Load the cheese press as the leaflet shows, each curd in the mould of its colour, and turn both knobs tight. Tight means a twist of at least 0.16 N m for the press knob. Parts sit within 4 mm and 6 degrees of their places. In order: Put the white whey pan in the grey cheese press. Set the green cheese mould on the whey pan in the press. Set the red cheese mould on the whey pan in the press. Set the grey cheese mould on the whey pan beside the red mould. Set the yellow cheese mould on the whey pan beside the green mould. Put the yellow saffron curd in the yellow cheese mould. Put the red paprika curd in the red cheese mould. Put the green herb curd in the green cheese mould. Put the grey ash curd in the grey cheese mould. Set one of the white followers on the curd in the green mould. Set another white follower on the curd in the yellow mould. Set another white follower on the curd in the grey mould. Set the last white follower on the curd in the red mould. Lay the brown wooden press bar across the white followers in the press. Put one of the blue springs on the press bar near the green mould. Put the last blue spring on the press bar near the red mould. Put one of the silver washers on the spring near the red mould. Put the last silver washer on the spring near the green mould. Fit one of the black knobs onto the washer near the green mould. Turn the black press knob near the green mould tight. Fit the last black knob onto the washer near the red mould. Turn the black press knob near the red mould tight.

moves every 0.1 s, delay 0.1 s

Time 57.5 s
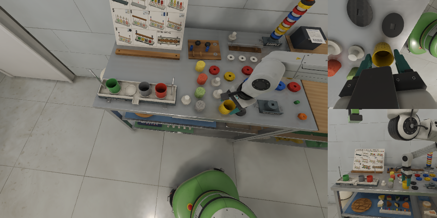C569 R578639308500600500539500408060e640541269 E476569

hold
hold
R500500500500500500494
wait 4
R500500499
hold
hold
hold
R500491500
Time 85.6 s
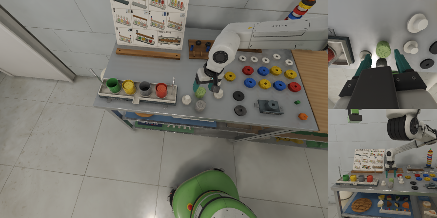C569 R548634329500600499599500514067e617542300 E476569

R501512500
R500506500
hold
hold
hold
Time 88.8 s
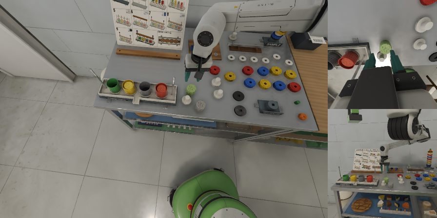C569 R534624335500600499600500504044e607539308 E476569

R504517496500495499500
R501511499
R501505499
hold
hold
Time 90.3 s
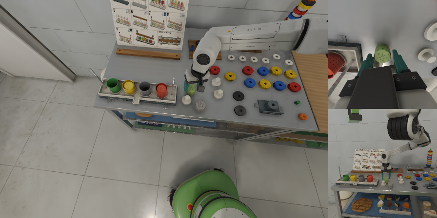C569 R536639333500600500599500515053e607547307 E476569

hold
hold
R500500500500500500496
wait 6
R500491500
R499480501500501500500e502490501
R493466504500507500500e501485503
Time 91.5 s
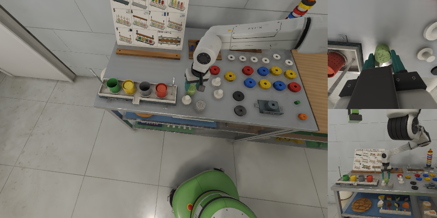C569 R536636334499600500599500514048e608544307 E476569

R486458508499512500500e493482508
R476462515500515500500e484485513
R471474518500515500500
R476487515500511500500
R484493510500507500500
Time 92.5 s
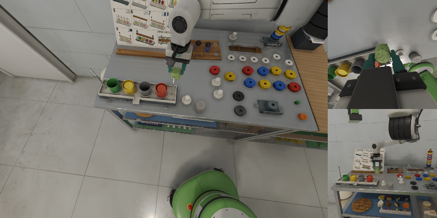C569 R509618345500600500596500471048e585539319 E476569

R444494500500520500500
R444494496500520500500
R443495494500520501500
R445496492501519501500
R447496492501519500500
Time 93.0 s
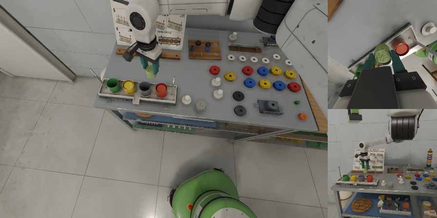C569 R480616343500600500579500439048e558540324 E476569

R447495491500519500500
R448496490500519500500
R449497490500518500500
R448497491501517501500
R448500491501517501500
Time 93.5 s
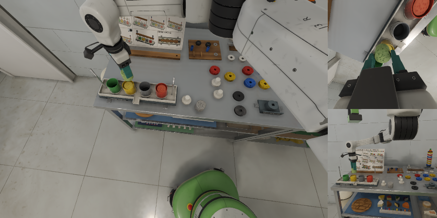C569 R455614339500600499558499418048e537540322 E476569

R451504491501517500500
R464509493500512500500
R478511496
R491508499501501501500
hold
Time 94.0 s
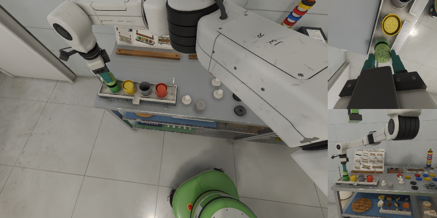C569 R436618336500600500540500408048e514542314 E476569

R501499501500500500500
R501499501
hold
hold
R500504500
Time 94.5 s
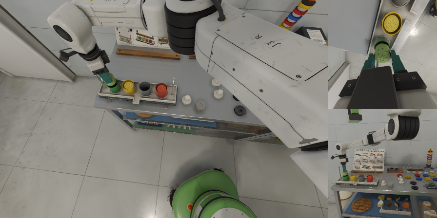C569 R436618336500600500540500408048e514543313 E476569

R500509500
R500511500
R500511500
R500511500
R500511500
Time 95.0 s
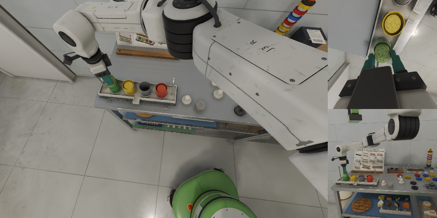C569 R436624336500600500540500408048e513546312 E476569

R500510500
R500510499
R500510500
R501510500500500500510
R501506500500500500505
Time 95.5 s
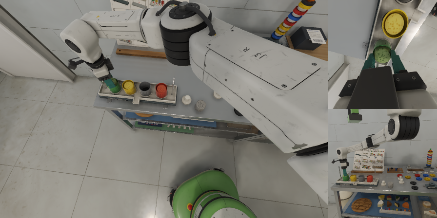C569 R436630336500600500540500408048e512549310 E476569

hold
hold
hold
hold
hold
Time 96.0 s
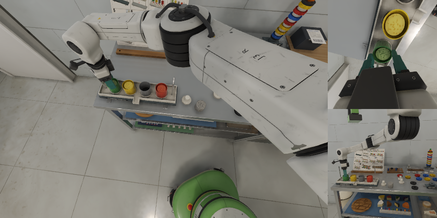C569 R436630336500600500540500408053e512549310 E476569

hold
R501492499
R504485497500500500514
R519481492500499500500
R535485486500498500500
R548489482500497500500e557495523
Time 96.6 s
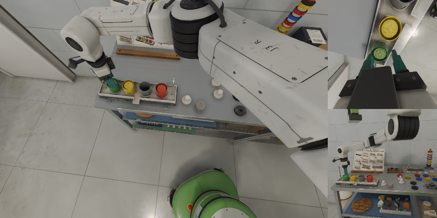C569 R441624334500600500541500409053e517546314 E476569

R553494479500496500500e559500518
R555498477499496500500e558499514
R555499477499496500500e555497510
R555500477499496499500e554498506
R556500478499497499500
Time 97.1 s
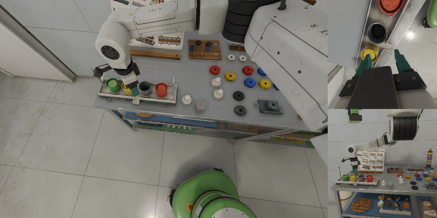C569 R471622321499600500547501412067e552544323 E476569

R556500478499497500500
R556500479500496500500
R556500479500496499500
R556500480500496499500
R557500482499496500500
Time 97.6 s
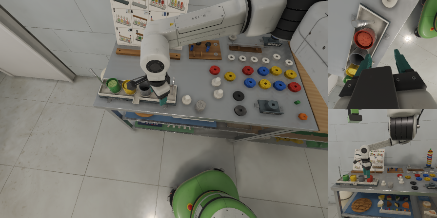C569 R497622311500600500552501415067e574542322 E476569

R557500485499496500500
R558500488499496499500
R556500491500497499500e553490475
R547500497500497500500
R535500501
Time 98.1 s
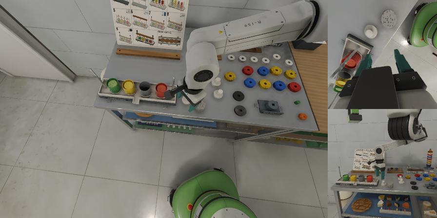C569 R526622305499600500558500418067e602537312 E476569

R525500505500498499500
R520501506
R525508510500498500500
R532516512500498500500
R526521510500498500500
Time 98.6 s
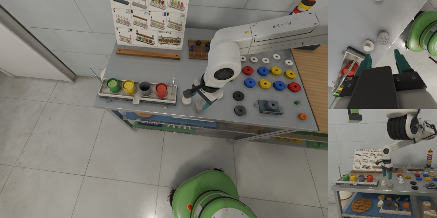C569 R541625308500600500561500421067e615533303 E476569

R513520505
R504513501
hold
R500500500
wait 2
R500506500
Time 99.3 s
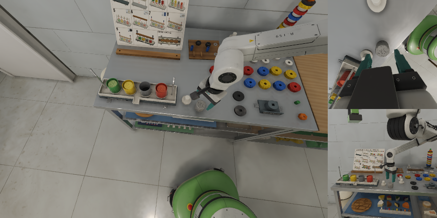C569 R546631310500600500562500422067e619536299 E476569

R500514500
R500518500
R500516500499500500477e498514499
R500511500
R500506500
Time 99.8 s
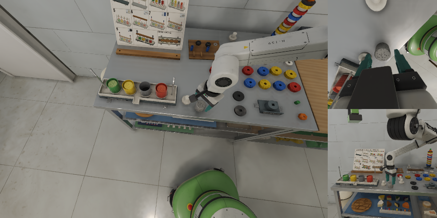C569 R546638310500600500562500422067e618540299 E476569

hold
hold
hold
hold
hold
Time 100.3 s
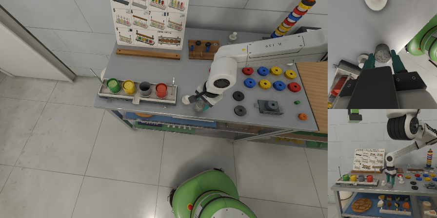C569 R546639310500600499562500422048e618542299 E476569

hold
R500490500
R499480499
R491468496
R482462492
R476468490
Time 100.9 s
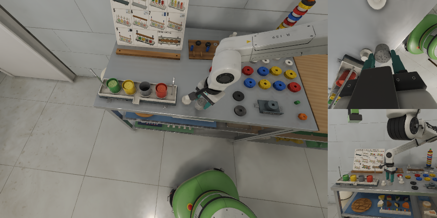C569 R543630309499600500562500422048e618537300 E476569

R474480489
R474489490e480504515
R474492493e478505515
R465492500e468506520
R454490507e458504525
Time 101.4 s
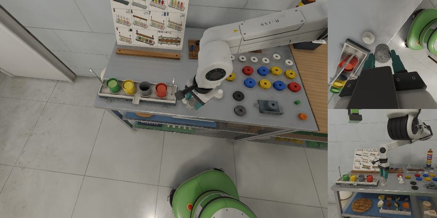C569 R530621305500600499562500422048e609534307 E476569

R448490514e453504525
R448490519501500500500e453502522
R449491524e453503518
R451492528
R452493529
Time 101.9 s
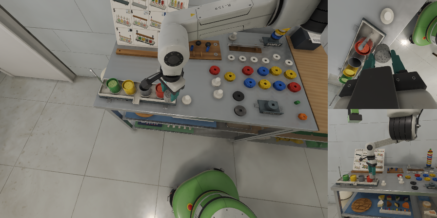C569 R503616314500600500562500421048e585536319 E476569

R453495529
R454498529
R458502527
R469507520
R481510512
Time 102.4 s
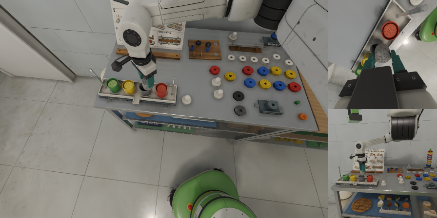C569 R480616329500600500562500421048e562537324 E476569

R492507505
hold
R501500500
hold
hold
R500505500
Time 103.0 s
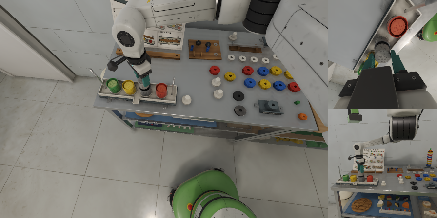C569 R477618331500600500562500422048e557539324 E476569

R500509500
R500512500
R500511500
R500511500
R500510500
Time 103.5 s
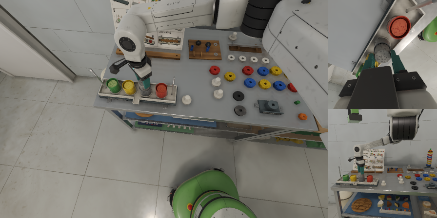C569 R477623331500600500562500422048e556542323 E476569

R500510499
R500511499
R500511500
R501509500500500500510
R501505500500500500505
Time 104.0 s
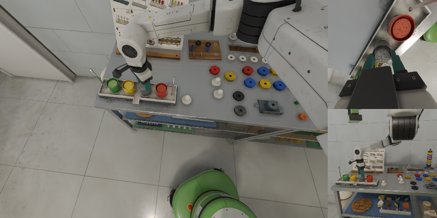C569 R477629331500600500562500422048e555545323 E476569

R500501500
hold
hold
hold
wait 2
R501494500
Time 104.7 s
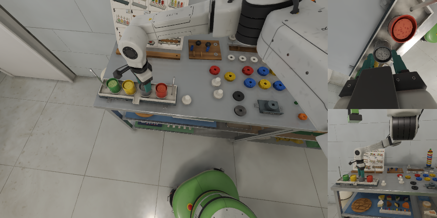C569 R477630331500600500562500422053e555546323 E476569

R503488502500500500493
R513485511
R526487520
R535492527
R537496529
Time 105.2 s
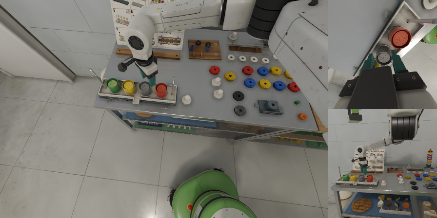C569 R486624338500600500562500422046e564542323 E476569

R535499527
R533500523
R539501517
R547501509e541501490
R548500492
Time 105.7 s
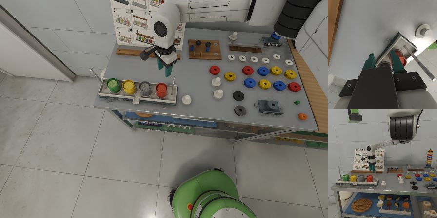C569 R504624349500600500562500422046e576541321 E476569

R542500477
R530500473
R519501475
R515501473
R518502468
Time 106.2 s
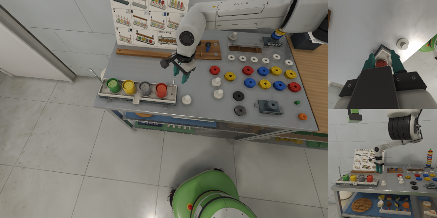C569 R521625336500600500562500422046e597539314 E476569

R521507463
R521513462
R515517471
R508516484
R503511494
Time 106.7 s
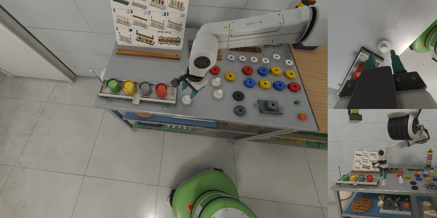C569 R529630321500600500562501422046e605541309 E476569

hold
hold
hold
R500509500e498509499
R500518500e498515498
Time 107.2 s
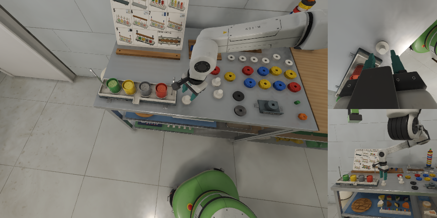C569 R530633320500600500562500422046e606542309 E476569

R500523500
R500521500500500500470
R500514500
R500507499
hold
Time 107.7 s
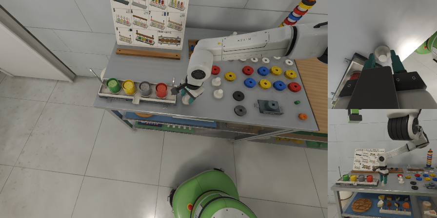C569 R530642320500600500562500421046e604549308 E476569

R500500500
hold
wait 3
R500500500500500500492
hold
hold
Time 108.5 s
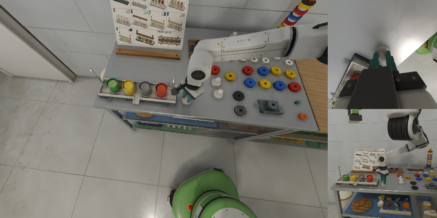C569 R530642320500600500562500421023e604549308 E476569

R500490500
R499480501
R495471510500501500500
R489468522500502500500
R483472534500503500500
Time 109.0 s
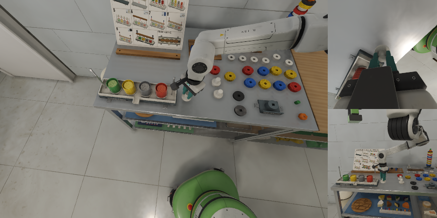C569 R529634323500600500561500421023e604545309 E476569

R481480539500503500500
R483489532500503500500
R488494522
R489495519500502500500
R484494521500502500500
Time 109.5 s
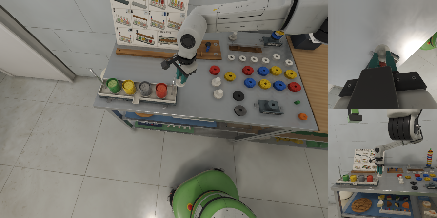C569 R521626339500600499558500418023e596540315 E476569

R471493523501502500500e471504511
R459492523501503500500
R449492517500504500500
R445492509500504500500
R444492501501504500500
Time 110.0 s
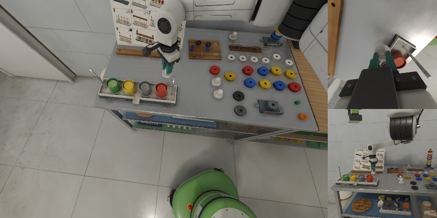C569 R499622349500600499552499415023e573541322 E476569

R444492495501504500500
R444493491501504501500
R444494488500503501500
R445495486500503500500
R445495485500504500500
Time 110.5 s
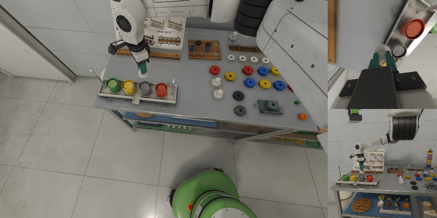C569 R472619346500600499547499412023e552541324 E476569

R446495485501504500500
R446496485501504501500
R448499485500504501500
R452503486500503500500
R465508490
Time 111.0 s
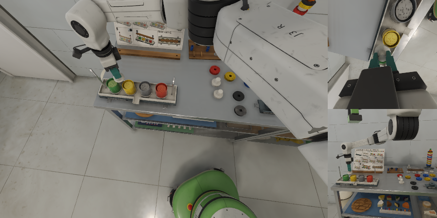C569 R444618338500600499541499409023e525541318 E476569

R478511494
R491508498500501501500
hold
hold
hold
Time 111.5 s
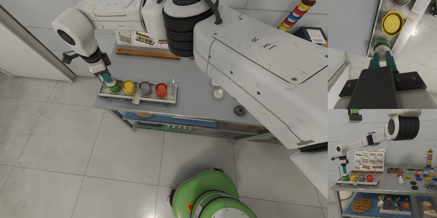C569 R436621336500600499539500408023e513544313 E476569

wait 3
R501499500
hold
hold
R500499500
hold
hold
R500502500
R500504500
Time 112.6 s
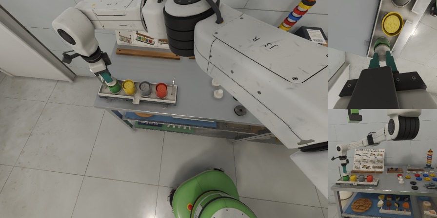C569 R436621336500600499539500408023e513544313 E476569

R500506500
R500506500
R500506500
R500505500
R501504500501500500510
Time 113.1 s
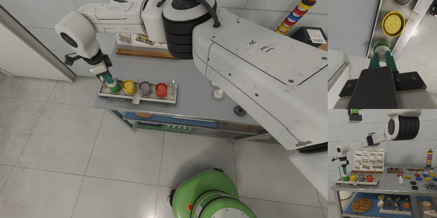C569 R436624336500600499539499408023e513545312 E476569

hold
R500499500500500500500
hold
hold
hold
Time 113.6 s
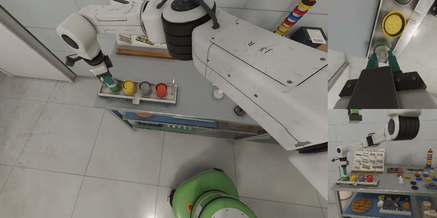C569 R436625336500600500539500408033e513546312 E476569

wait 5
R500492500
R502484500
R512481504
R525485507500500500513
R541491513
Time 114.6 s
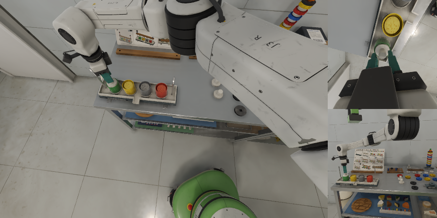C569 R439619337500600500539500408033e519542316 E476569

R550496515
R553500516
R550502515
R552503515
R555503514
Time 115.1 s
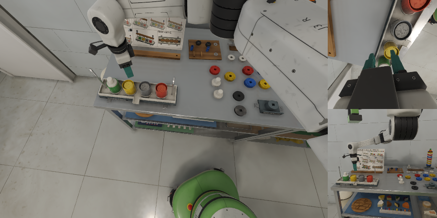C569 R462618344499600500539500408046e540540322 E476569

R557503513
R557503512
R557503511
R558504509
R558503507
